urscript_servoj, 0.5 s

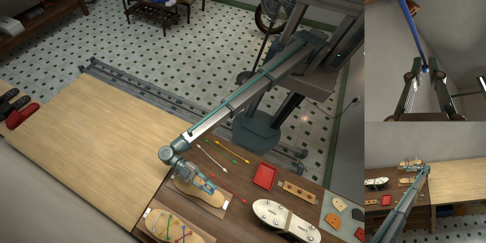R joints 20 80 218 218 94 -104 -68, 908 -74 200, 12 99 11, -87 5 50, 12. Torso joints 638. Base. Camera 1109 -62 947, -45 -31 -84, -55 84 -1
servoj([0.3450, 1.3980, 0.218, 0.218, 1.6459, -1.8103, -1.1955])
rq_move(224)
set_torso([0.638])
set_base([0.000, 0.000, 0.0000])

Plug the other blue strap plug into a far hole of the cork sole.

servoj([0.3454, 1.4029, 0.217, 0.217, 1.5776, -1.7889, -0.9370])
rq_move(255)
